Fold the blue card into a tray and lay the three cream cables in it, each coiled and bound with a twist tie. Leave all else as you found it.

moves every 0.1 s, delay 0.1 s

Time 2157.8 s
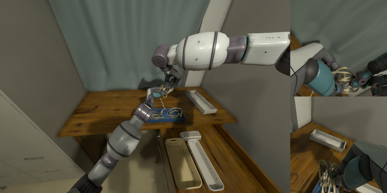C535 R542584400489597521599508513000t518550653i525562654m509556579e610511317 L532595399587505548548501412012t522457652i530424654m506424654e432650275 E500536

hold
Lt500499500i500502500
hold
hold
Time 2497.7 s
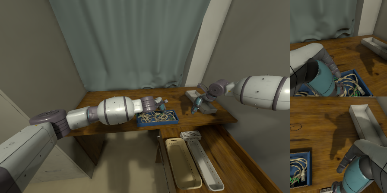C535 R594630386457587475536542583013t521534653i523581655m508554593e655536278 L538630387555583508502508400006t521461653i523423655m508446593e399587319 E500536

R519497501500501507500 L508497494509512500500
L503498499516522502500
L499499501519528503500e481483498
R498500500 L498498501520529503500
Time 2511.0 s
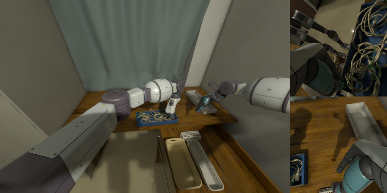C535 R601628387448582475532546583013t521534653i523581655m508554593e658539273 L552645384530595508547478585000t519453653i526441653m509444578e468570333 E500536

L500500501490471497500e487500503
L500498502494482498500
hold
L501499500500499499500
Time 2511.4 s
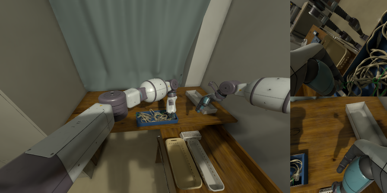C535 R602628386448582475532546583013t521534653i523581655m508554593e658539273 L552645384529595508516487598000t519453653i526441653m509444578e465571333 E500536

L500500500
hold
L500500500499499500500
L500500501496488499500
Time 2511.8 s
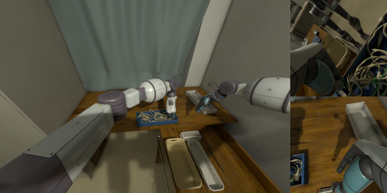C535 R601628387448582475532546583013t521534653i523581655m508554593e658539273 L552645384530595508515487598000t519453653i526441653m509444578e464572333 E500536

L500500501493476498500
L499500501490470497500
L499498501490469497500
L499499500490469496500
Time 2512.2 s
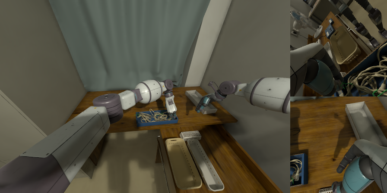C535 R602628386448582475532546583013t521534653i523581655m508554593e658539273 L552645384529595508482498598000t518453653i526441653m509444578e458575333 E500536

L499499500490469496500
L499499501490469496500
L500499501490469496500
L499499501490468497500
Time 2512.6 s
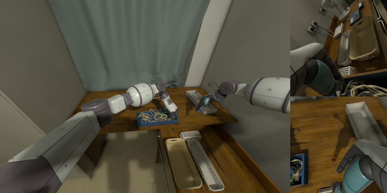C535 R601628386448582475532546583013t521534653i523581655m508554593e658539273 L552644384529595508441511580000t518453653i526441653m509444578e444581332 E500536

L499500500491470497500
L499498500494481497500
hold
hold
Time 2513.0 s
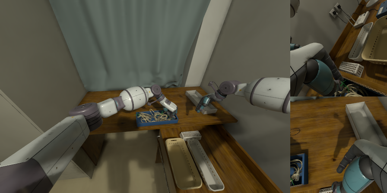C535 R602628387448582475532546583013t521534653i523581655m508554593e658539273 L552644384529595508419520555000t518453653i526441653m509444578e432586330 E500536

hold
L500501501497489496500
L498501501493478492500
L495501500490473490500
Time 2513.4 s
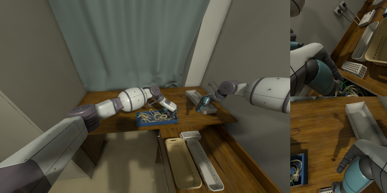C535 R601628386448582475532546583013t521534653i523581655m508554593e657539273 L552644385532595508414525545000t518453653i526441653m509444578e428587329 E500536

L496500499490473490500
L498500500490473490500
L499502500489473490500
L499502500488474490500
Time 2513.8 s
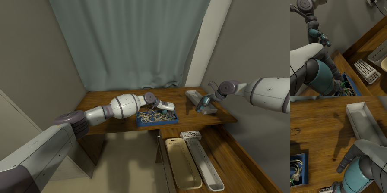C535 R602628387448582475532546583013t521534653i523581655m508554593e658539273 L552644385541591508409541505000t518453653i526441653m509444578e415593323 E500536

L498501499488476491500
L498500499491482493500
L499500500496490496500
L501501499498495498500
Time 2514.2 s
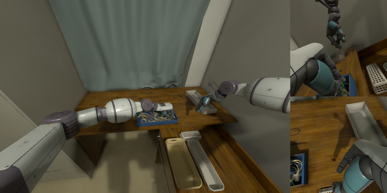C535 R602628387448582475532546583013t521534653i523581655m508554593e658539273 L551644385548587508417548472000t518453653i526441653m509444578e406590322 E500536

L500501500498495499500
L500500500497495498500
L499500500497495498500
L499501500498496499500
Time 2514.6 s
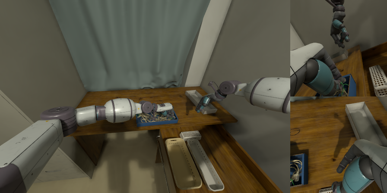C535 R601628387448582475532546583013t521534653i523581655m508554593e658539273 L551645385550586508421549465000t518453652i526441653m509444578e405586323 E500536

L500498501498496499500
L507499494497497498500e509461515
L508500493497497498500e519438522
L499500501497495499500e525424522
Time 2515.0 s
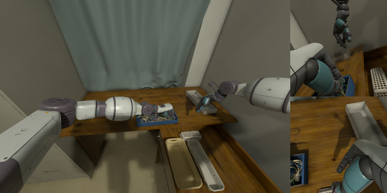C535 R602628386448582475532546583013t521534653i523581655m508554593e658539273 L553644383552585508424550459000t518453652i526442653m509444578e406576326 E500536

L493501506495490499500
L494501503493487498500
L497502501492486497500
L498501501490484497500e518475505
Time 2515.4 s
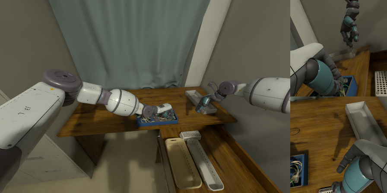C535 R601628387448582475532546583013t521534653i523581655m508554593e658539274 L551645385553584509431549447000t518453652i526441653m509444578e416549334 E500536

L499501500487480496500e514484503
L500500500485477495500e510490502
L501501499484476496500e506498501
L500501498484475497500e503504501
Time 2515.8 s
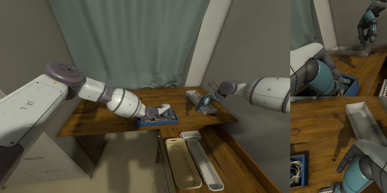C535 R601628387448582475532546583013t521534653i523581655m508554593e658539273 L551645385557582509456539419000t518453652i526442653m509444578e421542335 E500536

L501500498483475497500e501509501
L501500498483475497500e499516500
L501501498483475497500e497524499
L501499498483476497500e499523499
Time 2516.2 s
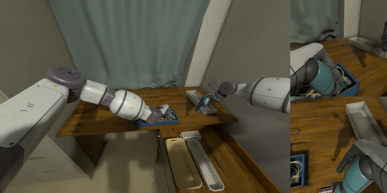C535 R601628386448582475532546583013t521534653i523581655m508554593e658539273 L550645385557582509486521403000t518453652i526442653m509444578e421546335 E500536

L501501497483476497500
L502499499483475497500
L503498499483475498500e518500503
L502499499483476498500
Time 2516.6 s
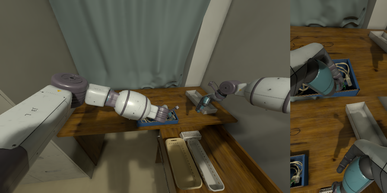C535 R601628387448582475532546583013t521534653i523581655m508554593e658539273 L550645384557582510526493404000t518453652i526442653m509444578e423552335 E500536

L503499499483476497500e515510502
L502500500483475497500e511525500
L502499500483475497500e509537497
L501498500483475497500
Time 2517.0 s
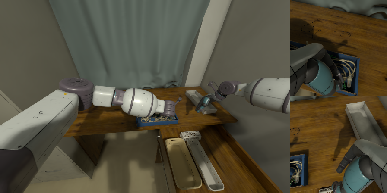C535 R601628386448582475532546583013t521534653i523581655m508554593e658539273 L550645384557582510557470423000t518453652i526442653m509444578e428557336 E500536

L501499500483476497500
L502499500483476497500
L502500500483475497500
L502500500483475498500
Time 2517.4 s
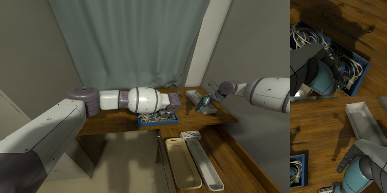C535 R601628387448582475532546583013t521534653i523581655m508554593e658539273 L551645384557582509576452458000t518453652i526442653m509444578e433567335 E500536

L501500501483476498500
L501500500483476497500e515508499
L500500500483475497500
L502498500485479497500e514522495
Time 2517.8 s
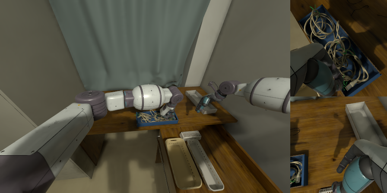C535 R601628387448582475532546583013t521534653i523581655m508554593e658539273 L551645384557582510582443500000t518453652i526442653m509444578e440572335 E500536

L502499500489485498500e515548487
L500501500492489499500e516559481
L500502500493490499500e520557478
L500500501494490499500e524549478
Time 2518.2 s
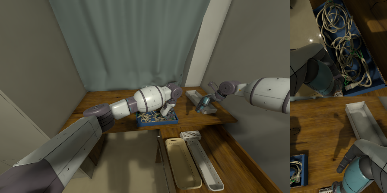C535 R601628386448582475532546583013t521534653i523581655m508554593e658539273 L551645383557582509578443527000t518453652i526442653m509444578e446588330 E500536

L500501500495492499500e522538480
L499502501498495500500
hold
hold
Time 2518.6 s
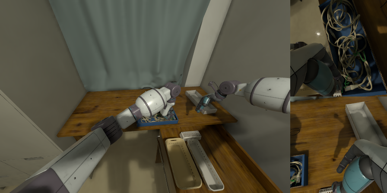C535 R601628387448582475532546583013t521534653i523581655m508554593e658539273 L551645384557582509574445538000t518453652i526442653m509444578e453603323 E500536

hold
hold
hold
hold
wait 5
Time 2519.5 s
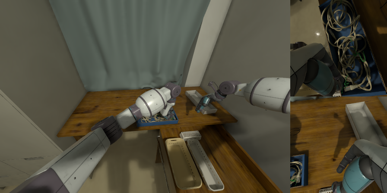C535 R601628387448582475532546583013t521534653i523581655m508554593e658539273 L551645384557582510574444538000t518453652i526442653m509444578e454603323 E500536

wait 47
Lt507474489i505524487
Lt505485494i502511494m500501504
Lt504502499i498490501m500502509
Lt504511501i498481502m500501508
Lt503512502i497481502m500501510
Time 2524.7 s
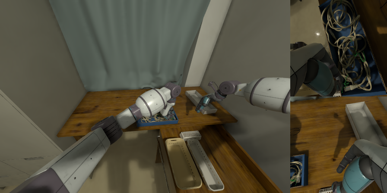C535 R601628387448582475532546583013t521534653i523581655m508554593e658539273 L551645384557582510574444538000t518453652i526439653m509445582e454603323 E500536

Li498486501m500500507
Lm500500503
Lt500501500m500500502
Lm500500501
hold
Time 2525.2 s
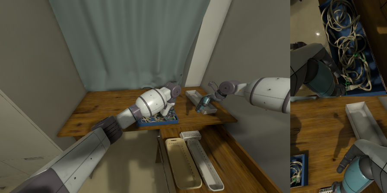C535 R601628387448582475532546583013t521534653i523581655m508554593e658539273 L551645384557582510574444538010t521464653i523420655m509446593e454603323 E500536

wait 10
L499498499501502500500
L496493499504506501500
L492489499507510501500
L490487499509512501500
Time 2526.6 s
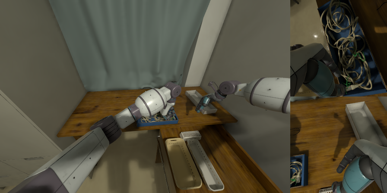C535 R601628387448582475532546583013t521534653i523581655m508554593e658539273 L550643383556582510577444531010t521464653i523420655m509446593e452602323 E500536

L490487498509512501500
L490486498508512502500
L490487498508513502500
L490487499508513502500
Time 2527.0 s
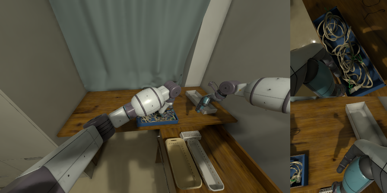C535 R602628387448582475532546583013t521534653i523581655m508554593e658539273 L547638383557582510581443513010t521464653i523420655m509446593e445600324 E500536

L491489499509513501500
L494491500509513501500
L496494500510514502500
L497496500510515502500
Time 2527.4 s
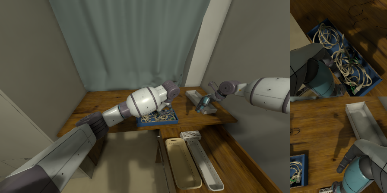C535 R602628387448582475532546583013t521534653i523581655m508554593e658539273 L543633382557582510582445487011t521464653i523420655m509446593e437598325 E500536

L498497499511515502500
L497497499511515501500e480492501
L497496500510515501500
L496495501510515502500
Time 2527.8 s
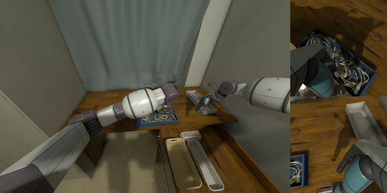C535 R601628387448582475532546583013t521534653i523581655m508554593e658539273 L542632382556582510578451460011t521464653i523420655m509446593e430595326 E500536

L497497499510515502500
L497496500511515501500
L496497501511516501500
L493500505510516502500
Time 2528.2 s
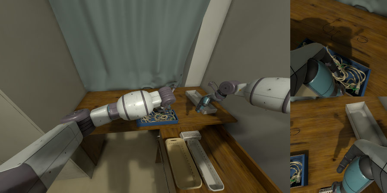C535 R601628387448582475532546583013t521534653i523581655m508554593e658539273 L540630382556582510567461437011t521464653i523420655m509446593e422592325 E500536

L491503509509517502500e478492497
L491504511508517502500e477491497
L491503511508517502500e478493496
L491505510508517502500e479495495
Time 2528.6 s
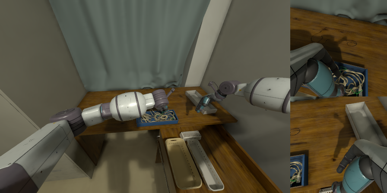C535 R601628387448582475532546583013t521534653i523581655m508554593e658539273 L538631385555583507553471420011t521464653i523420655m509446593e413589324 E500536

L490504510509517502500e479495495
L490504510509516502500e480494495
L490504511508516502500
L491503512508517502500
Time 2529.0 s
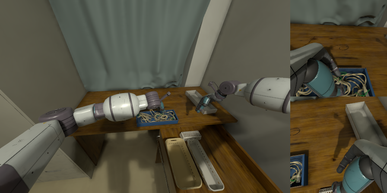C535 R601628386448582475532546583013t521534653i523581655m508554593e658539273 L533633389553585503530485406011t521464653i523420655m509446593e405587322 E500536

L491504511508517502500
L491505510509517502500
L492504509508515502500
hold
